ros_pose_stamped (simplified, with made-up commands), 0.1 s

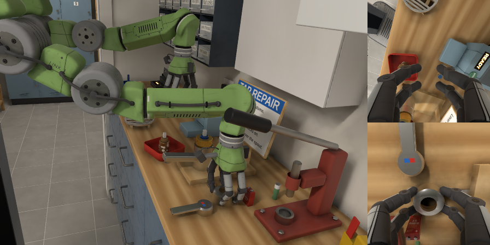R 612 -237 22, 0 0 -100, -19 98 0, 38, tips 19 -27 146, 18 27 145, -18 27 146, -18 -27 146. L 541 121 166, 0 0 -100, 84 54 0, 27, tips 18 21 147, 18 -21 147, -18 -22 147, -18 22 147. Base. Camera 379 -820 477, 17 90 -39, 98 -16 6
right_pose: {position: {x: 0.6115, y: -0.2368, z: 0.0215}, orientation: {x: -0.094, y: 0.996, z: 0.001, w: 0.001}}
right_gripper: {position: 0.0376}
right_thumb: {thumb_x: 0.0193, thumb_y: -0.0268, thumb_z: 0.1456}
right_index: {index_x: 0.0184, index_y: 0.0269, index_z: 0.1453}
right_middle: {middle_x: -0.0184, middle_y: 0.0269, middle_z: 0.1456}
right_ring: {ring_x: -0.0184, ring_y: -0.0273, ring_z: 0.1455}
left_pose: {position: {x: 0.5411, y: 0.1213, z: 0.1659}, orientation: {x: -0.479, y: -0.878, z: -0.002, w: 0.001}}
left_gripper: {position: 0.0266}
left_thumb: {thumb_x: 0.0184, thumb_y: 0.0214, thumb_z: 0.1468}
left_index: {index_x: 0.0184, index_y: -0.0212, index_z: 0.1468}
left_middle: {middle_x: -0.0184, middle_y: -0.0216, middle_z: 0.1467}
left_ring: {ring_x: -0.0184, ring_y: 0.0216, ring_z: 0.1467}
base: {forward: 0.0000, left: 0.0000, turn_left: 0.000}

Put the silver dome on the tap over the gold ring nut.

right_pose: {position: {x: 0.6117, y: -0.2363, z: 0.0255}, orientation: {x: -0.094, y: 0.996, z: 0.001, w: 0.002}}
right_gripper: {position: 0.0216}
right_thumb: {thumb_x: 0.0188, thumb_y: 0.0131, thumb_z: 0.1237}
right_index: {index_x: 0.0184, index_y: -0.0251, index_z: 0.1123}
right_middle: {middle_x: -0.0184, middle_y: -0.0251, middle_z: 0.1126}
right_ring: {ring_x: -0.0184, ring_y: 0.0257, ring_z: 0.1115}
left_pose: {position: {x: 0.5412, y: 0.1214, z: 0.1658}, orientation: {x: -0.479, y: -0.878, z: -0.002, w: 0.001}}
left_gripper: {position: 0.0273}
left_thumb: {thumb_x: 0.0184, thumb_y: 0.0217, thumb_z: 0.1461}
left_index: {index_x: 0.0184, index_y: -0.0213, index_z: 0.1468}
left_middle: {middle_x: -0.0184, middle_y: -0.0211, middle_z: 0.1460}
left_ring: {ring_x: -0.0184, ring_y: 0.0210, ring_z: 0.1460}
base: {forward: 0.0000, left: 0.0001, turn_left: 0.000}
